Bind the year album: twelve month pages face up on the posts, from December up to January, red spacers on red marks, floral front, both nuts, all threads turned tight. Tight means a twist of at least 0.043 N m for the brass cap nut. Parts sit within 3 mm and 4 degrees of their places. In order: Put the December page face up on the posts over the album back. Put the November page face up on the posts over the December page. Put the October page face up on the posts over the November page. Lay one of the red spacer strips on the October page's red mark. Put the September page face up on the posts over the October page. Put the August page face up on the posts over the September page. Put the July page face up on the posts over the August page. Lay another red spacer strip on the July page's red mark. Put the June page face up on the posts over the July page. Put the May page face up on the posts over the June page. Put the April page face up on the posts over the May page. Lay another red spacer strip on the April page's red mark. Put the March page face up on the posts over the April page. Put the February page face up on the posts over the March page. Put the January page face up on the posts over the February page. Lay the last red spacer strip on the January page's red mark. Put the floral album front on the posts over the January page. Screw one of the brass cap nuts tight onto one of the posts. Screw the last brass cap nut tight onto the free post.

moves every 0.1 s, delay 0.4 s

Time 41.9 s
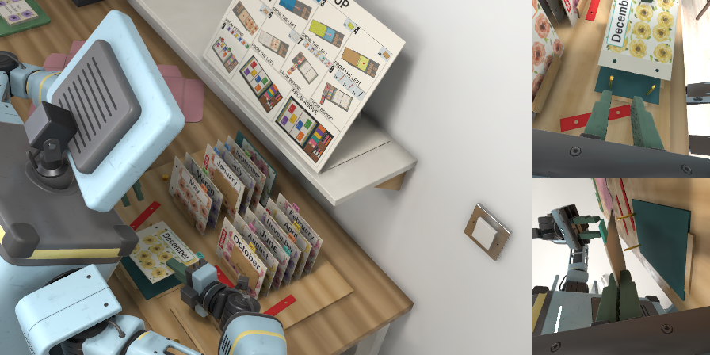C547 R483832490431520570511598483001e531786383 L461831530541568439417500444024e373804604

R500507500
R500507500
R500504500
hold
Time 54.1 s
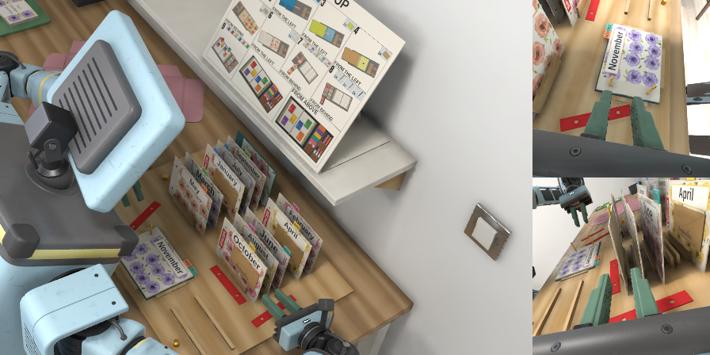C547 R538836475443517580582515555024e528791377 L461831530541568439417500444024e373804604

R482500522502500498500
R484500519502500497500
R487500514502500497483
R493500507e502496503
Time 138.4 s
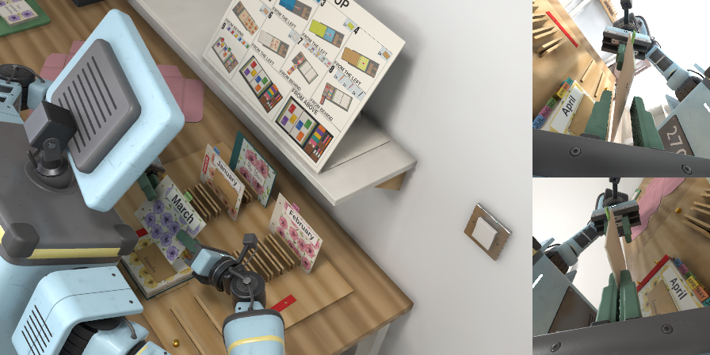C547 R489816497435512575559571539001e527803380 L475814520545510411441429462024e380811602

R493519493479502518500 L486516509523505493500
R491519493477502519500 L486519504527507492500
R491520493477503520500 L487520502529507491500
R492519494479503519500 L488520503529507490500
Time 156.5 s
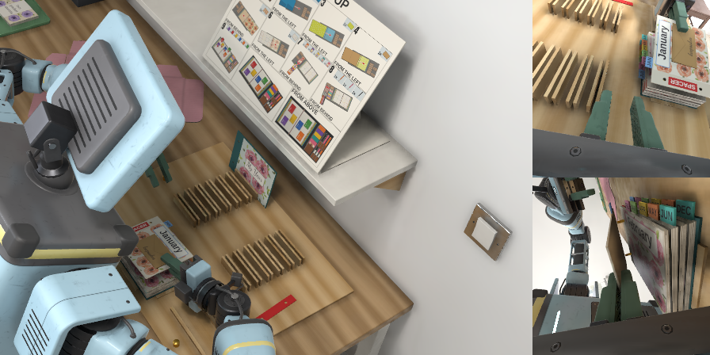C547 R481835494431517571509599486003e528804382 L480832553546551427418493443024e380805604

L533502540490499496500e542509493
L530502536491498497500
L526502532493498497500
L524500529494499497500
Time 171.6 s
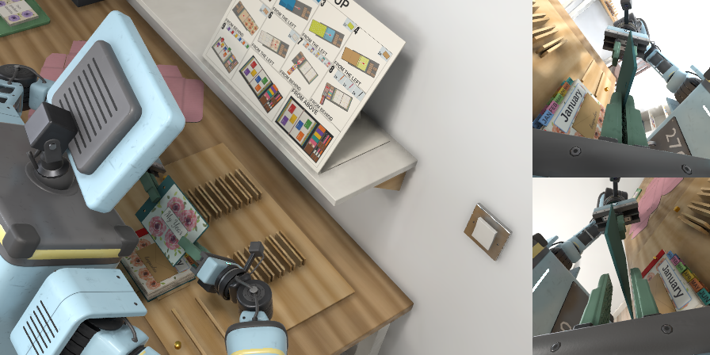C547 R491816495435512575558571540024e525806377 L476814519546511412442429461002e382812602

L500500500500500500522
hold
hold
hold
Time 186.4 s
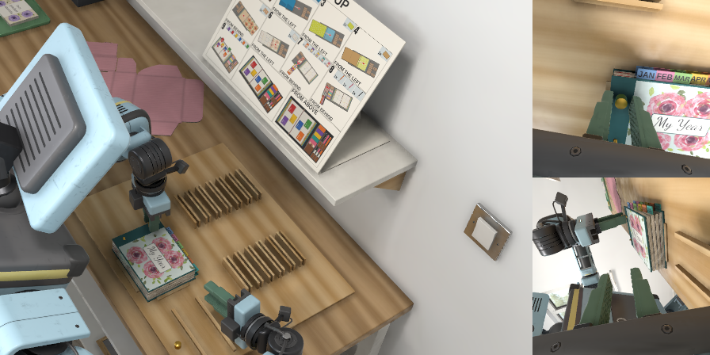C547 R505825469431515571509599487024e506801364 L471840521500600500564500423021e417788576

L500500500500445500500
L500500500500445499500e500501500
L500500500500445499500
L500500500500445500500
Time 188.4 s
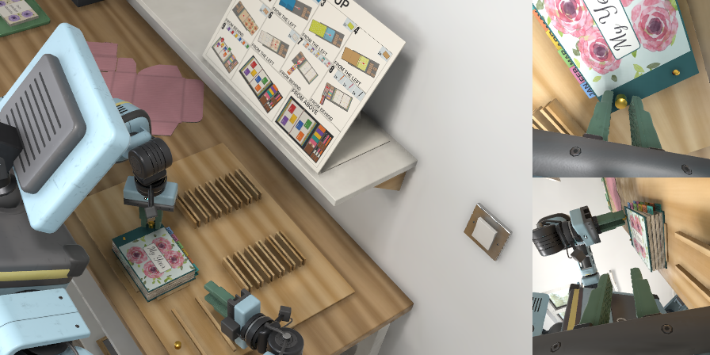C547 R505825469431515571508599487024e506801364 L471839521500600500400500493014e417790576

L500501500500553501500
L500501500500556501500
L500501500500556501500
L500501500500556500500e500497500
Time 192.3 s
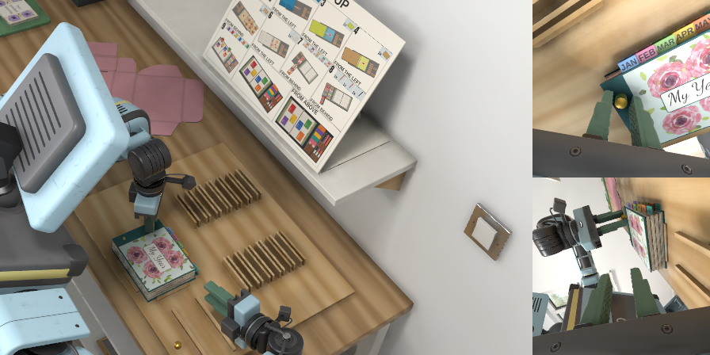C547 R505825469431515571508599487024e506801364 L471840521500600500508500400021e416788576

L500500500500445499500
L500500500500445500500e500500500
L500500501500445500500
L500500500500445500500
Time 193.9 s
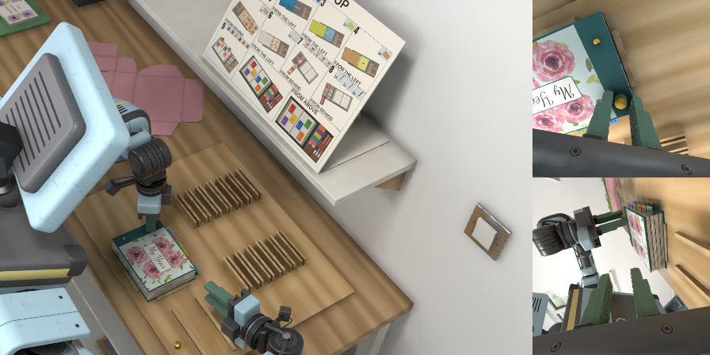C547 R505825469431515571508599487024e506801364 L471839522500600500478500598021e416789576

L500500500500445500500e500501500
L500500501500445500500
L500500500500448499489
L499500499499463499500
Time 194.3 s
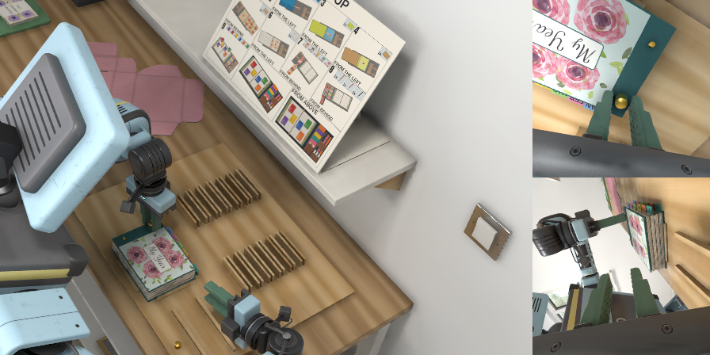C547 R505825469431515571508599487024e506801364 L471839521500600500414500551021e417790576

L500500500500483500500
L500500500500514500500e500497500
L500500500500541500500
L500500500500554501500
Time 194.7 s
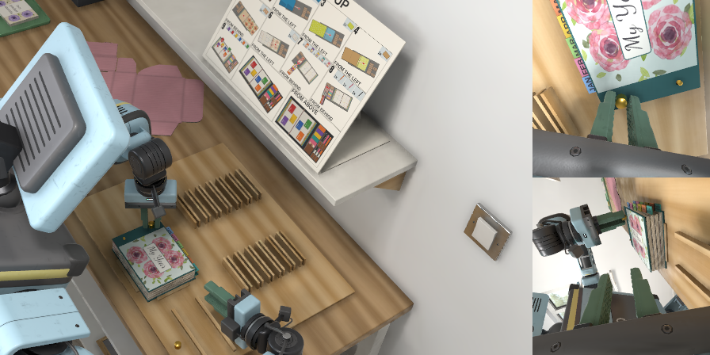C547 R505825469431515571508599487024e506801364 L471839521500600500402500482013e416791576

L500500500500556501500e501496500
L500500500500556501500
L500500500500556500500
L500500500500556500500
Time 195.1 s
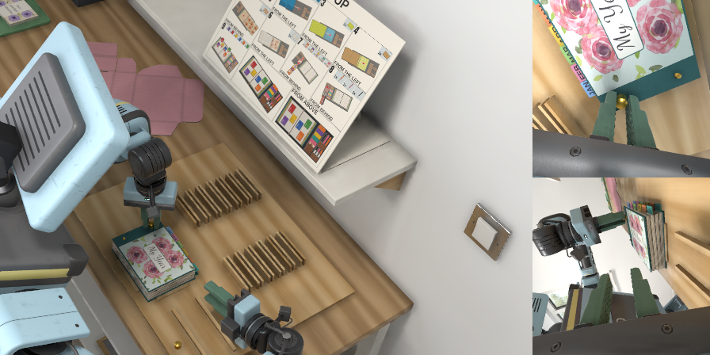C547 R505825469431515571508599487024e506801364 L471839521500600500402500517013e416790576

L500500500500556500500
L500500500500556501500e500496500
L500500500501556501500
L500500500501556500500
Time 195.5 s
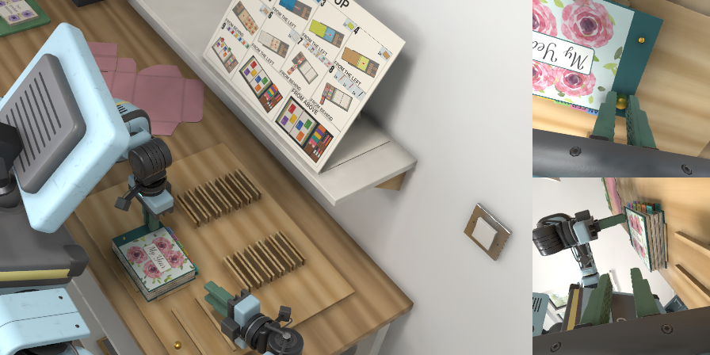C547 R505825469431515571508599487024e506801364 L471839522500600500456500590013e416790576

L500500500500556500500
L500500500500556501500e500499500
L500500500500556501500
L500500499500556500500
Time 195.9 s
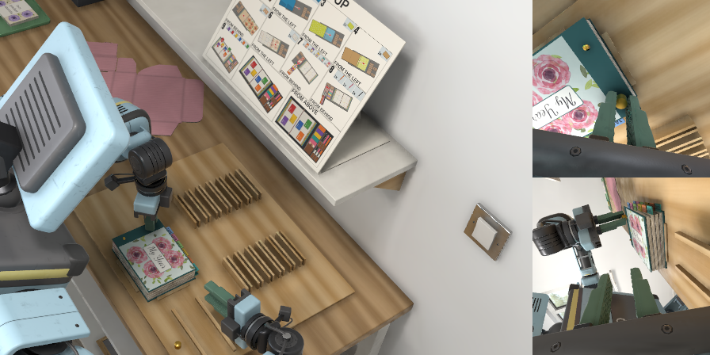C547 R505825469431515571508599487024e506801364 L471839522500600500537500593013e416789576

L500500499500556500500e501497500
L500500499500556500500
L500500500500556501500
L500500500500556501500
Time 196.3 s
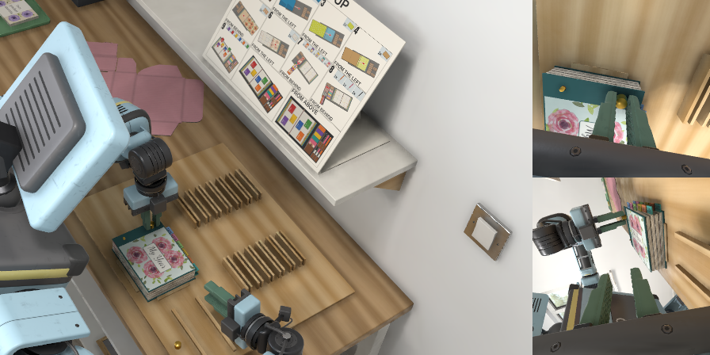C547 R505825469431515571508599487024e506801364 L471839522500600500593500536013e416789576

L500500500500556500500e501497499
L500500499500556500500
L500501500500556500500
L500501500500556500500
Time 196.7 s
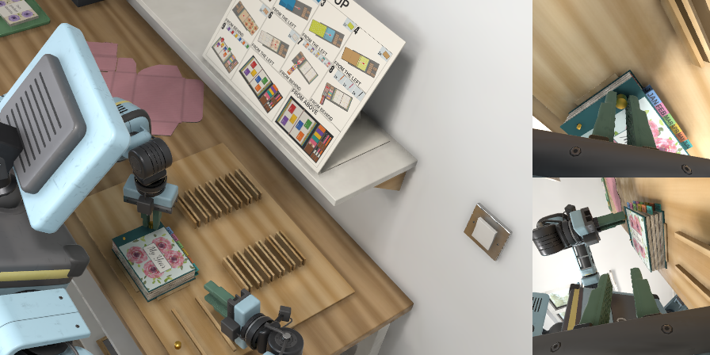C547 R505825469431515571508599487024e506801364 L471839522500600500589500455013e417789576

L500501500500556501500e500498500
L500501500500556501500
L500501500500552500500
L500501500500533500500
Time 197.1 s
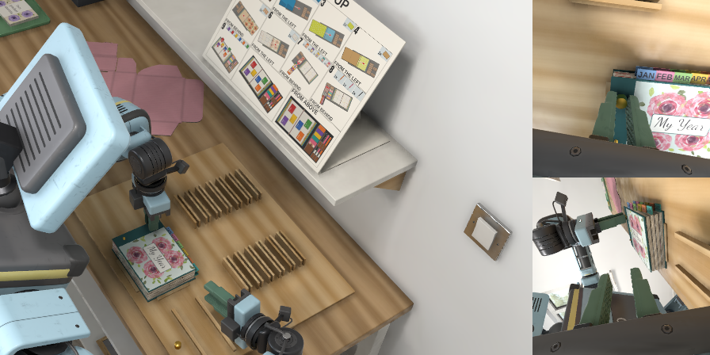C547 R505825469431515571508599487024e506801364 L471839522500600500526500404013e416788576

hold
L500500500500502500500
hold
L500500500500496500510
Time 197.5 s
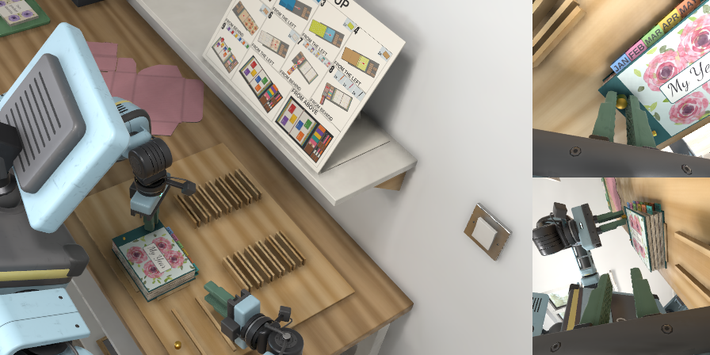C547 R505825469431515571508599487024e506801364 L471839522500600500459500409013e416788576

L500500500500477500508
L500500500500457500500e500498500
L500500500500447500500
L500500500500445499500
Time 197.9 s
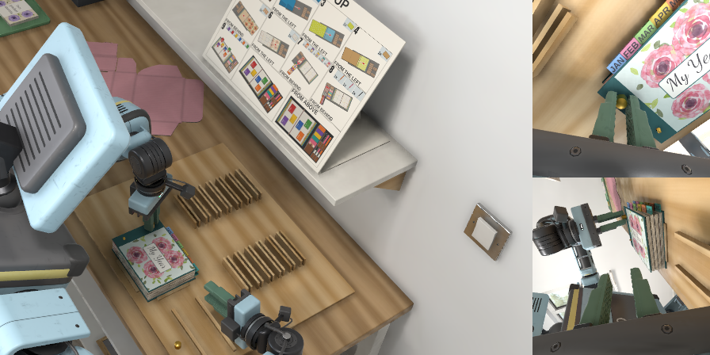C547 R505825469431515571508599487024e506801364 L471839522500600500459500409016e416788576

L500500500500445499500e500500500
L500500500500445500500
L500500500500445500500
L500500500500445500500e500500500
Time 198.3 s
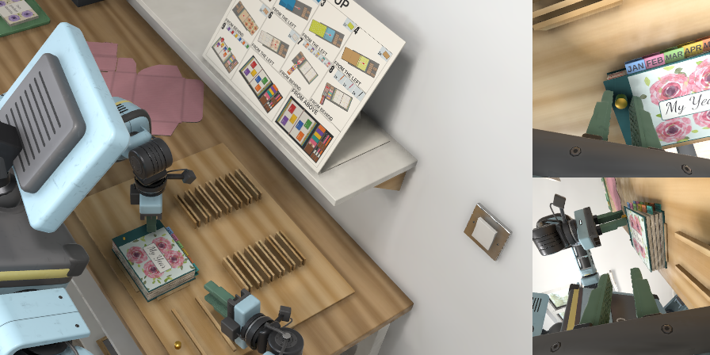C547 R505825469431515571508599487024e506801364 L471840521500600500529500404021e416788576

L500500500500445499500
L500500500500445499500
L499500500500445500500e500500500
L500500500500445500500
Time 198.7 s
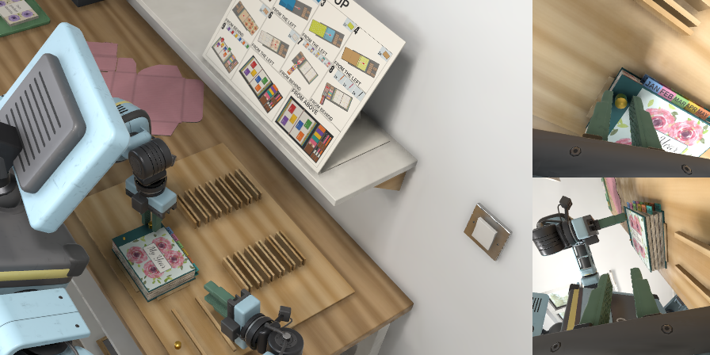C547 R505825469431515571508599487024e506801364 L471840521500600500590500455021e417788576

L501500500500445500500
L500500500500445500500e500500500
L500499500500445499500
L500499500500445499500
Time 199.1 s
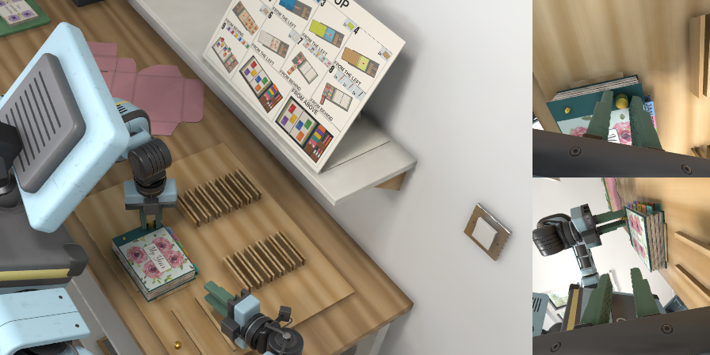C547 R505825469431515571508599487024e506801364 L471839521500600500594500535021e417789576

L500500500499445499500e499501501
L500500500499445499500
L500500500500445500500
L500500500500445500500e501500499
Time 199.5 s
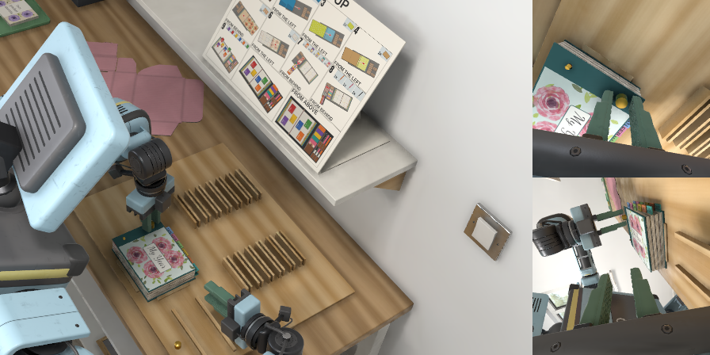C547 R505825469431515571508599487024e506801364 L471839521500600500539500592021e417789576

L500500500500445500500
L500500500500445499500
L500500500500445499500e500501500
L499500500499445500500
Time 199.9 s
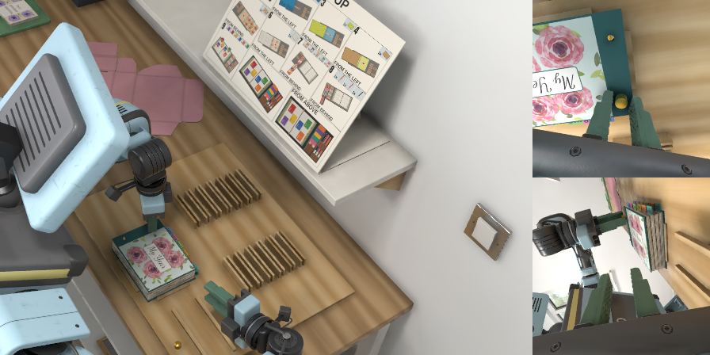C547 R505825469431515571508599487024e506801364 L471839521500600500468500595021e416790576

L500500500499445500500
L500500500500448500489e500500500
L500500500500463499500
L500500500500483499500
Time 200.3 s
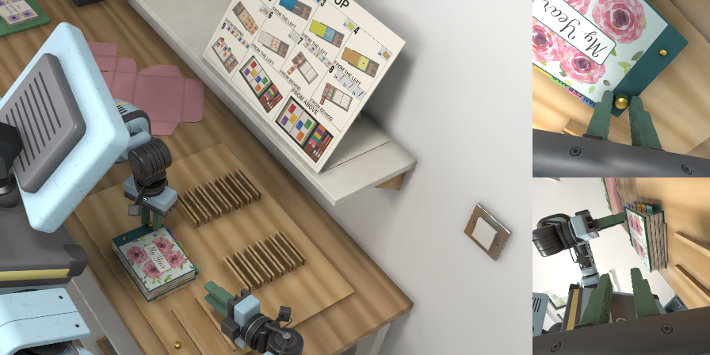C547 R505825469431515571508599487024e506801364 L471839521500600500405500532021e417790576

L500500500500514500500
L500501500500542501500
L500501500500554501500e500498500
L500501500500556500500
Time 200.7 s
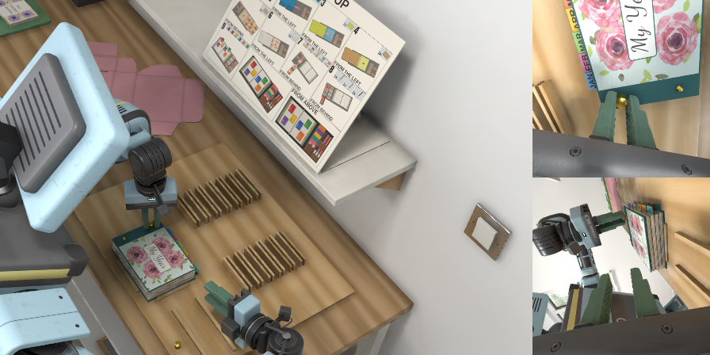C547 R505825469431515571509599487024e506801364 L471839521500600500402500479013e416790576

L500501500500556500500
L500501500501556501500
L500501500501556501500e501496500
L500501500500556501500
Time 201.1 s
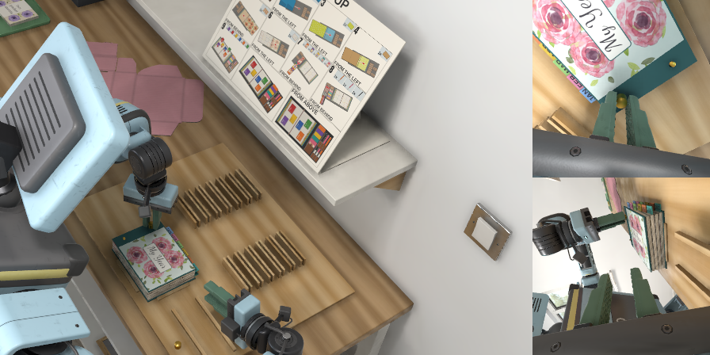C547 R505825469431515571509599487024e506801364 L471839521500600500412500547013e416790576

L500501500500556500500
L500501500500556500500
L500501500500556501500e500497500
L500501500500556501500
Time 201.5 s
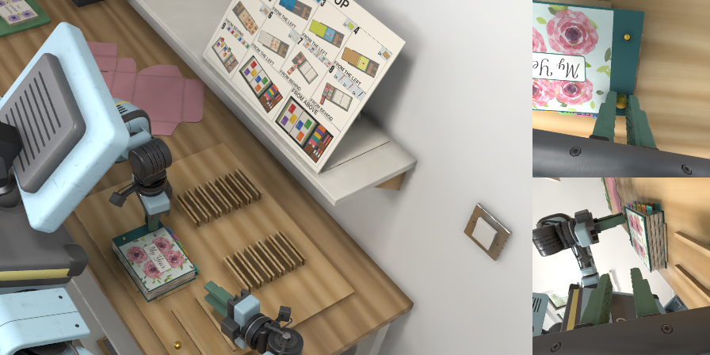C547 R505825469431515571508599487024e506801364 L471839522500600500476500597013e417789576

L500501500500556500500
L500501500500556500500
L500501500500556500500
L500501500501556501500e502497499
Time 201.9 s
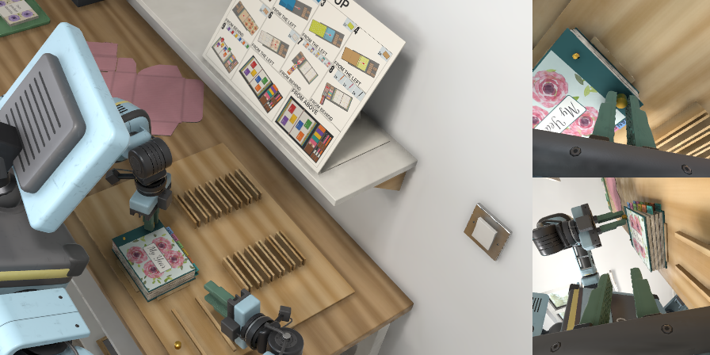C547 R505825469431515571509599487024e506801364 L471839522500600500555500584013e416789576

L500501500501556501500
L500501500500556500500
L500501500500556500500
L500501500500556501500e500497500
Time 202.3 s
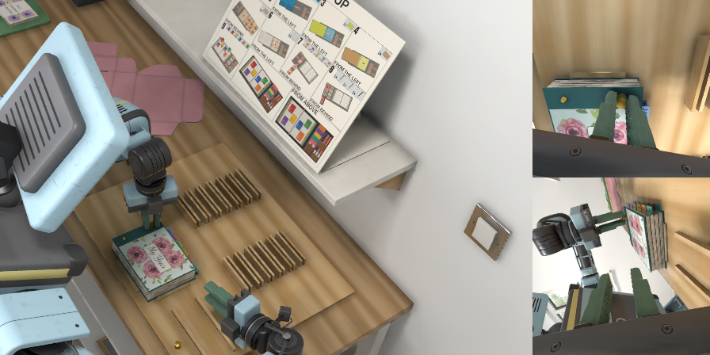C547 R505825469431515571508599487024e506801364 L471839522500600500599500515013e416789576

L500501500500556501500
L500501500500556500500
L500501500500556500500
L500501500500556501500e500498500
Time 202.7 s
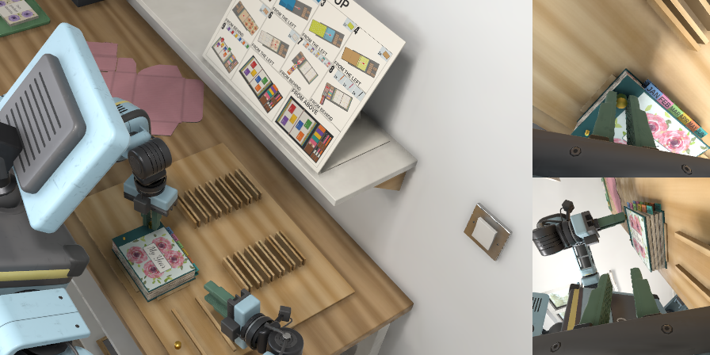C547 R505825469431515571509599487024e506801364 L471839522500600500578500437013e417788576

L500501500500556501500
L500501500500553500500
L500501500500533500500
L500501500500512500500
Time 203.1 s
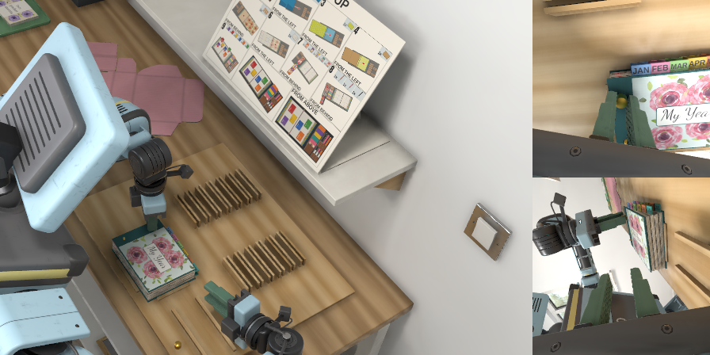C547 R505825469431515571508599487024e506801364 L471839522500600500506500400013e416788576

hold
hold
L500501500500477500508
L500501500500454500500e499499501
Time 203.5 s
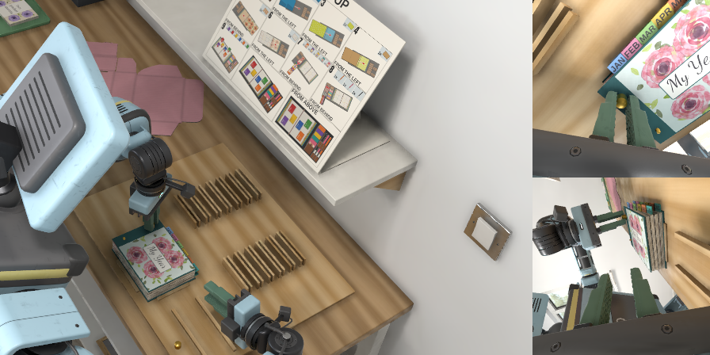C547 R505825469431515571508599487024e506801364 L471839522500600500457500410013e416788576

L500500500500444499500
L500499500500444499500
L500500500500445500500e499500501
L500500500500445500500
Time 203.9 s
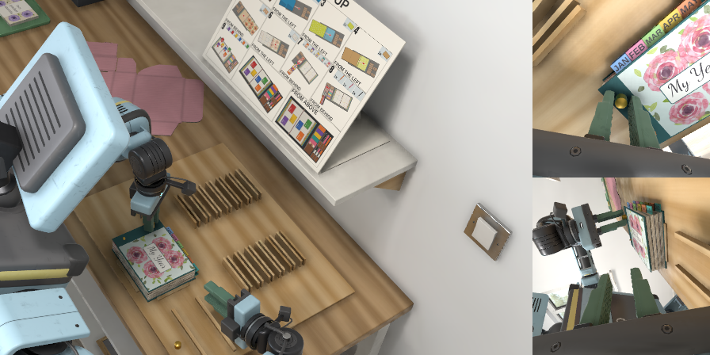C547 R505825469431515571508599487024e506801364 L471840521500600500488500401021e416788576

L500499500500445500500
L500500500500445500500e500500500
L500500500500445499500
L500499500500445499500
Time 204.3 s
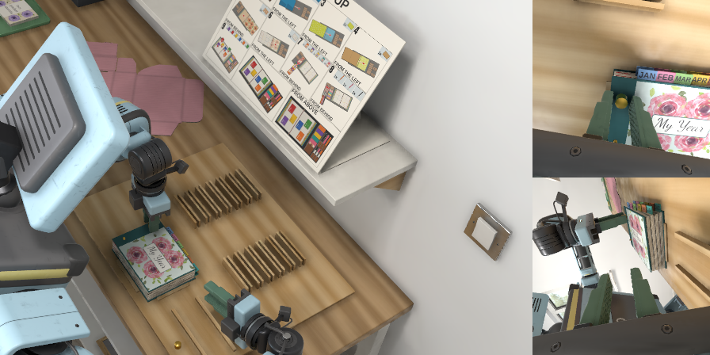C547 R505825469431515571508599487024e506801364 L471840522500600500564500424021e416788576

L500500500500445500500e499500501
L500500500500445500500
L500500500500445500500
L500500500500445500500e499500501
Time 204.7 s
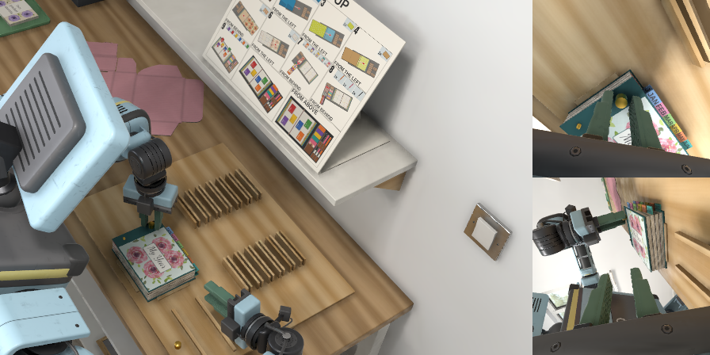C547 R505825469431515571509599487024e506801364 L471839521500600500600500495021e416789576

L500500500500445499500
L500500500500445499500
L500500500500445500500e500502500
L500500500499445500500
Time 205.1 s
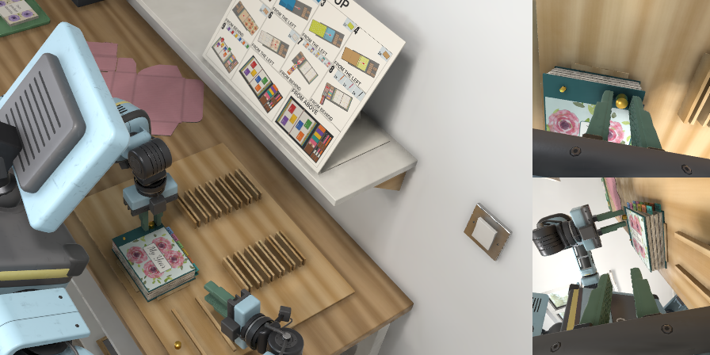C547 R505825469431515571508599487024e506801364 L471839522500600500572500569021e416789576

L500500500500444499500e500499500
L500500500500444499500
L500499500500445500500
L500500500499445500500e500501500
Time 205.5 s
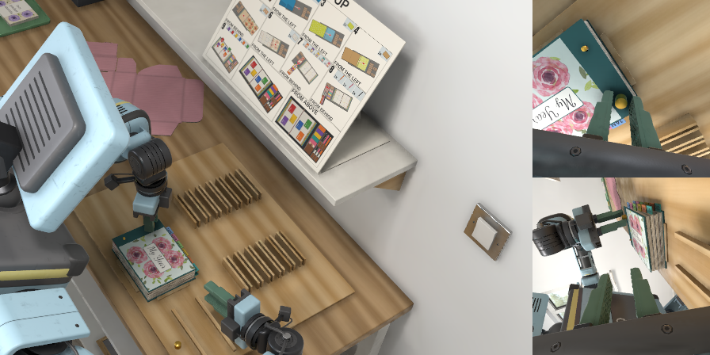C547 R505825469431515571508599487024e506801364 L471839521500600500498500600021e416790576

L500500500500445499500
L500500500500445499500
L500500499500445500500e500501500
L500500500500448500488
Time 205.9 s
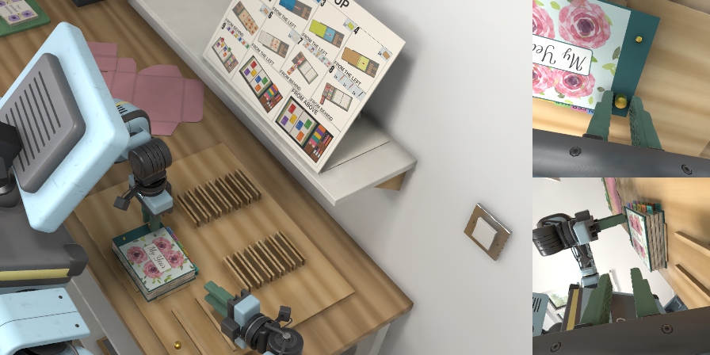C547 R505825469431515571508599487024e506801364 L471839521500600500425500567021e417790576

L500500500500463499500
L500500500500483500500
L500500500500513500500
L500500500500539500500e499498501
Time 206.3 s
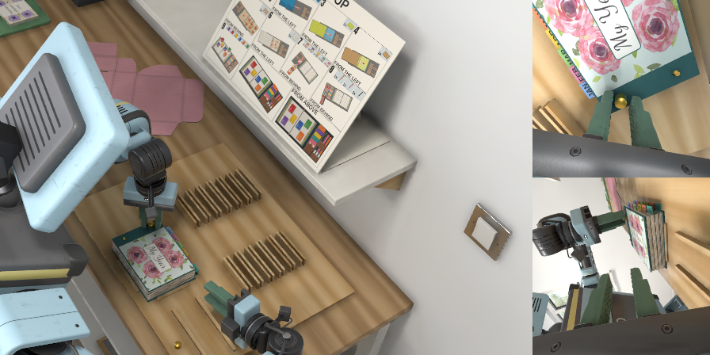C547 R505825469431515571509599487024e506801364 L471839521500600500400500493021e417790576

L500500500500551500495
L500500500500553501504
L500500500500553501500e500498500
L500500500500553501500
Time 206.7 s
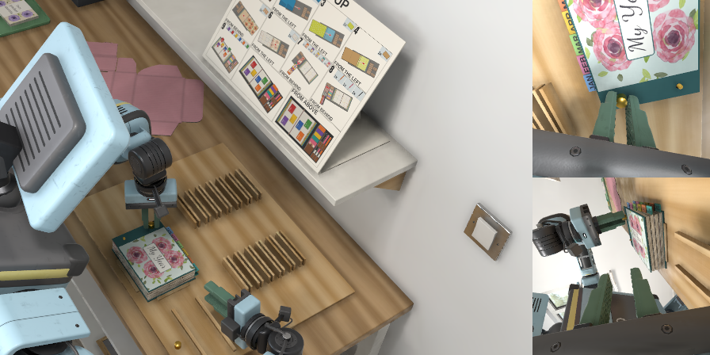C547 R505825469431515571508599487024e506801364 L471839521500600500400500505013e417790576

L500500500500552501500
L500500500500552500500e501496500
L500500500501553500500
L500500500501553500500
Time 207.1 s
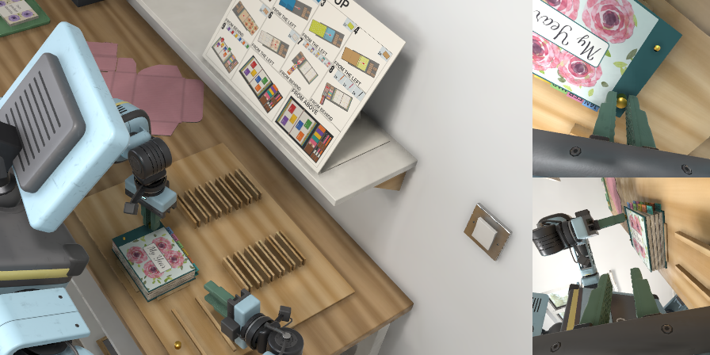C547 R505825469431515571509599487024e506801364 L471839521500600500433500574013e416790576

L500500500500553501500
L500500500500552501500
L500500500500553500500e500497500
L500500500500553500500
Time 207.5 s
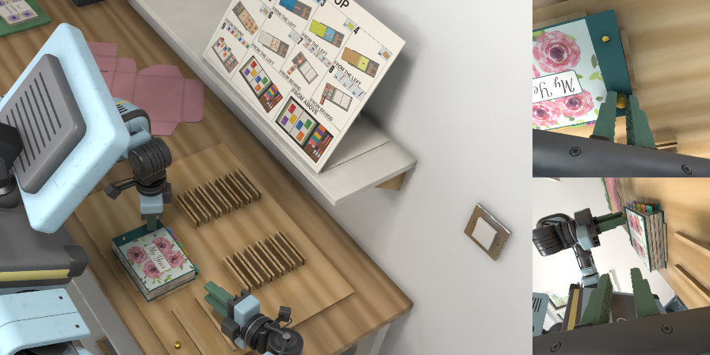C547 R505825469431515571508599487024e506801364 L471839522500600500505500600013e416789576

L500500500500553500500
L500500500500552500500
L500500500501553501500e500497500
L500500500501553501500
